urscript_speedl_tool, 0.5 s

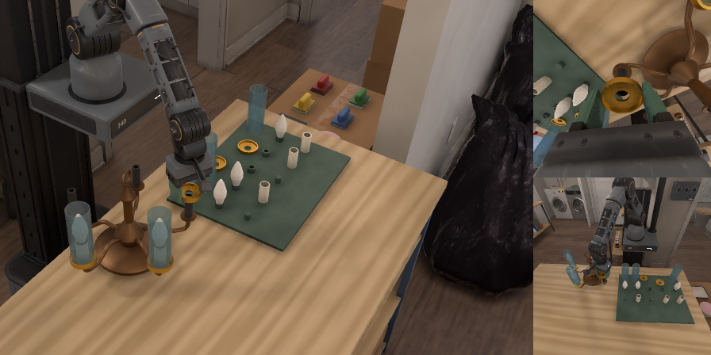R -88 1093 1235, 0 100 -1, -81 0 -58, 58. Base. Camera 1259, 6 64 76, 100 -9 0

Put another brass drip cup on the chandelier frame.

speedl(in_tool([0.002, 0.001, 0.022, 0.00, 0.00, 0.00]), a=5)
rq_move(111)
set_base([0.000, 0.000, 0.000])
